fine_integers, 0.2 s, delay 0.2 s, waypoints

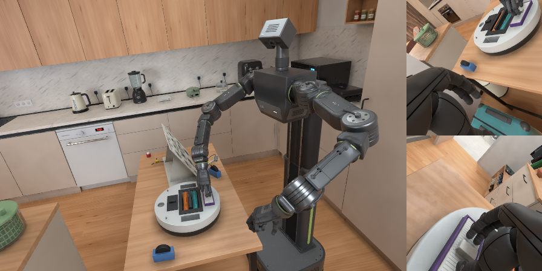R 529 82 941, 2 0 -100, 25 97 1, 30, tips 13 17 104, 20 60 105, 5 59 105, -8 34 49, -19 35 44. L 487 496 1066, 0 0 -100, -71 70 0, 45, tips 12 -10 105, 20 -68 106, 5 -68 105, -9 -34 55, -18 -33 50. Base. Camera 803 968 1661, -28 -87 -41, -93 35 -11
52855,8172,94057,3964,30966,41,3009,1291,1670,10431,1992,5953,10529,550,5925,10502,-838,3429,4883,-1891,3476,4352,48746,49564,106604,-12166,28932,3,4512,1235,-1050,10497,2017,-6814,10559,520,-6829,10510,-860,-3400,5524,-1810,-3305,4968,0,0,0

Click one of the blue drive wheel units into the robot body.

52873,3455,99239,3920,31041,-2,4620,1274,923,10369,1990,6804,10522,548,6774,10499,-836,3397,5361,-1790,3282,4829,48742,49556,106602,-12288,28933,-53,4564,1238,-1037,10497,2015,-6855,10557,522,-6823,10514,-868,-3401,5461,-1785,-3306,4969,-28,-18,6
